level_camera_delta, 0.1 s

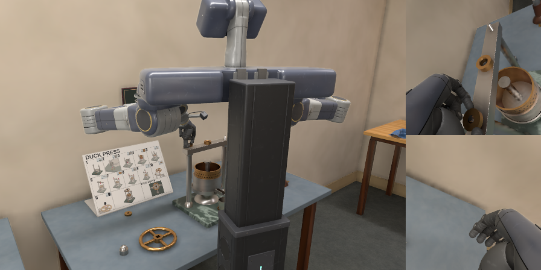R 301 386 1514, -1 100 0, -35 0 94, 54, tips 15 12 124, 21 81 125, 4 81 125, -13 82 122, -27 84 110. L -51 426 1268, -1 100 3, -28 2 -96, 18, tips 17 -22 107, 18 -64 108, 6 -45 65, -10 -43 58, -22 -41 52. Base. Camera 740, 1 28 96, 100 -2 0

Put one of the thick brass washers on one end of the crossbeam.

R500500500500500500501t500500500i500500500m500500500r500501500l500500500 L500506500500500500485t500498499i501506497m500500500r500500500l500500500 B500500500
